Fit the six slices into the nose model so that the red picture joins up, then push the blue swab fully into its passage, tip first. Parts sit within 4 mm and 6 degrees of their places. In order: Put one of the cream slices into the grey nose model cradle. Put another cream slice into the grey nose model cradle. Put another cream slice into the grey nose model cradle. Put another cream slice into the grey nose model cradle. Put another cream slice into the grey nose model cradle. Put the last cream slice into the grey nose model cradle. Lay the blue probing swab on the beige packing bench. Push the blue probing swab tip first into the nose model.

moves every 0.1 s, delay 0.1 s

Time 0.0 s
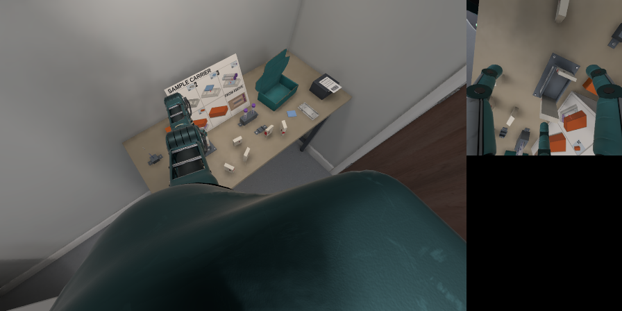C564 R459691348500600500446500584148t500416653i573542653m427542653e471609305 E468564

hold
R496500499t500506500i495497500m505497500
R490501497501501501500t500512500i490494500m510494500
R478502494502502502500t500511500i490494500m510494500
R466504490502502503500t500509500i491495500m509495500
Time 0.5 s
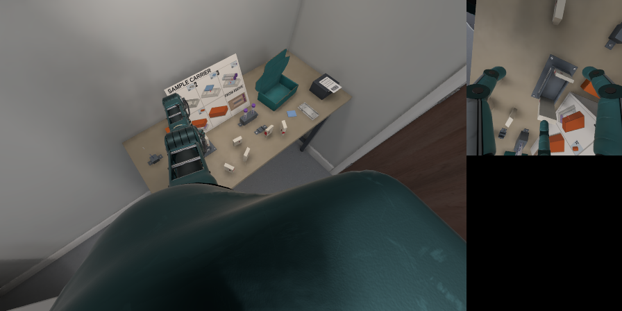C564 R454692347499600501447498585131t500426653i564537653m436537653e469610304 E468564

R457503487502503503500t500506500i491495500m509495500
R452502483502504504500t500505500i491495500m509495500
R451500481502504504500t500505500i491495500m509495500
R453499478501504504500t500507500i491495500m509495500
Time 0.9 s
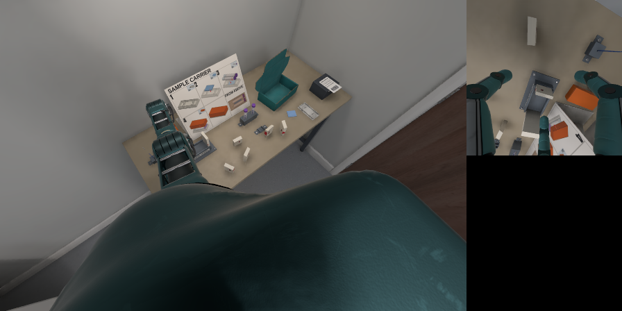C564 R438693341495600504451494587113t500433653i555532653m445532653e464610301 E468564

R454498476501504504500t500508500i491495500m510495500
R455499473501504503500t500508500i490494500m510494500
R457499471501504503500t500508500i496498500m504498500
R458499468501503504500t500508500i496498500m504498500
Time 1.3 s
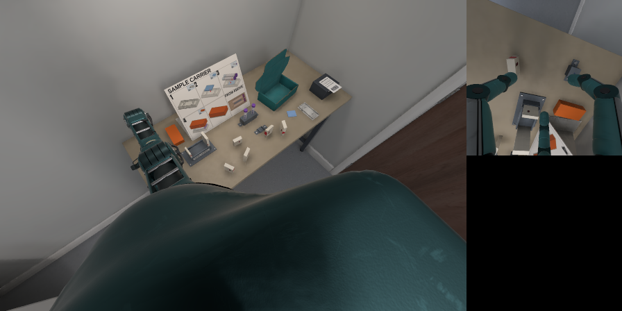C564 R416692329491599507457490590088t500443653i544525653m457525653e454613292 E468564

R460499465501503504500t500508500i497498500
R463498464500503504500t500497500i498499500
R466498463500503504500t500506499i487492498m513492498
R470498464500502504500t500503500i499500500m501499500
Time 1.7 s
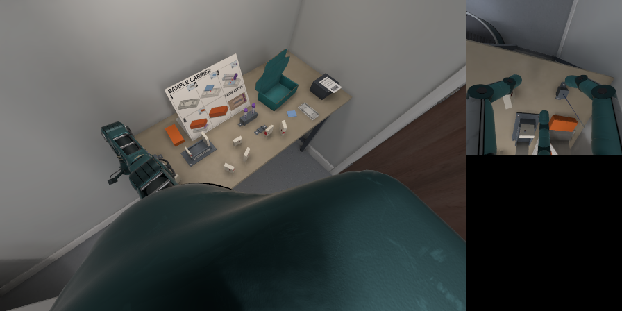C564 R400691314486599508462487592080t500447653i540523653m460523653e450618282 E468564

R477498470
R485499479500500502500t500502500
R492499488
R497500495
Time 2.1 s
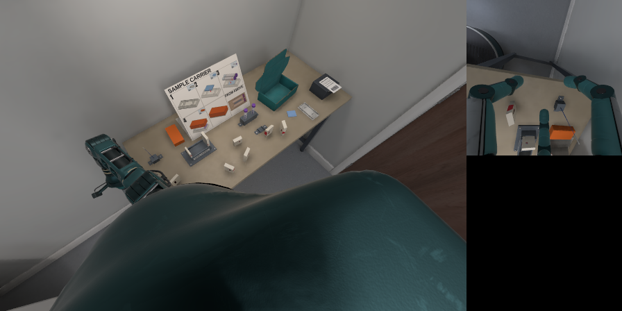C564 R393691305483598509463485592077t500452653i540523653m460523653e448621277 E468564

hold
hold
hold
hold
hold
